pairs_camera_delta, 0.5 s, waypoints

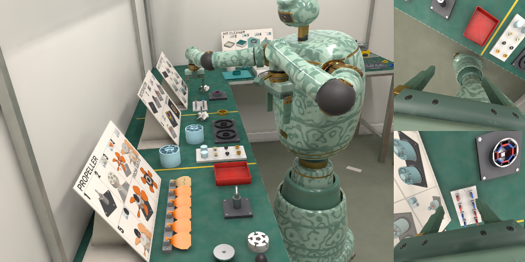R -6 -250 2016, 7 90 42, 100 -7 -3, 74. L 277 -59 1161, 7 90 42, -27 -39 88, 110. Base. Camera 716, -7 -90 -42

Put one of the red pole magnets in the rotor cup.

R: position x=-2 y=+25 z=+11 rotation rx=-0.2 ry=-0.7 rz=+0.2 grip=-40 | L: position x=+0 y=+0 z=+0 | base forward=+0 left=+0 turn_left=+0.0
